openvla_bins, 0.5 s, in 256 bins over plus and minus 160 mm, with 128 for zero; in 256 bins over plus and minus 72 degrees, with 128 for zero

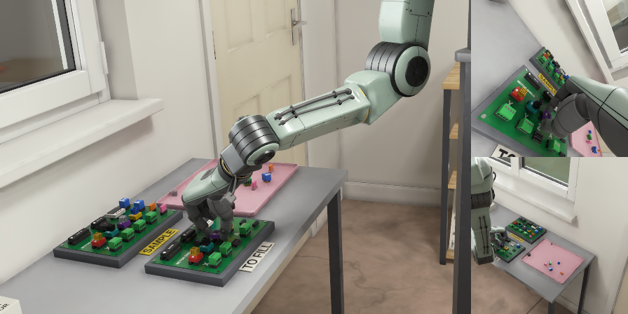R -41 149 1224, 19 80 57, -87 -14 48, 6, tips 19 37 149, 21 73 151, 8 52 90, -13 49 80. Camera 576, -9 -94 -32

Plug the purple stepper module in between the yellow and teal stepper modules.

128 128 128 128 128 128 0 129 134 126 129 121 126 128 127 124 128 128 125
